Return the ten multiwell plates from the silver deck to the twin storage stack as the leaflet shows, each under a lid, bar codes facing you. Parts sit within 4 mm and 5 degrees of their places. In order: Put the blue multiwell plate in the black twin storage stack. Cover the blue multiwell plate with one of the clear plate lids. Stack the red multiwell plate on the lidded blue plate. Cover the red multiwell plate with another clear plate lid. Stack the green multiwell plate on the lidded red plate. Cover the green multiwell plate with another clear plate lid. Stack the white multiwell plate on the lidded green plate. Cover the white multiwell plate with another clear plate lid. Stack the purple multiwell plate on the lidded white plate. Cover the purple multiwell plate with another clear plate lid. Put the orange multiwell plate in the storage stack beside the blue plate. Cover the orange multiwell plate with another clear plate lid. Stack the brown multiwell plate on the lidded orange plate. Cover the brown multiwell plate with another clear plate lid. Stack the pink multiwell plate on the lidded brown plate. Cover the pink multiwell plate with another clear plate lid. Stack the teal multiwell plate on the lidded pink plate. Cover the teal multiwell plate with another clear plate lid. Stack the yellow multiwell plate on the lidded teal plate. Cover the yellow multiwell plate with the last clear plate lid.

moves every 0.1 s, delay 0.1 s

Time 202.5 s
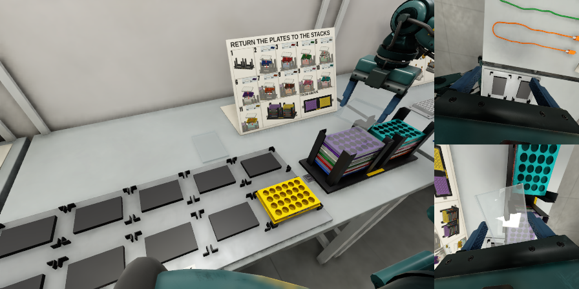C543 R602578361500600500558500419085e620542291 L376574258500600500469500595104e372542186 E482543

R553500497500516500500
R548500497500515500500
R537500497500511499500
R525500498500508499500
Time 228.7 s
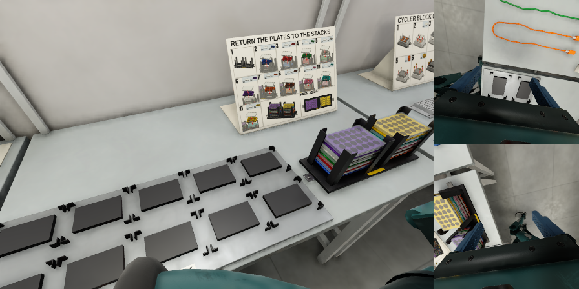C543 R641561304500600500535500406104e627525234 L376573258500600500469500595104e372543187 E482543

done
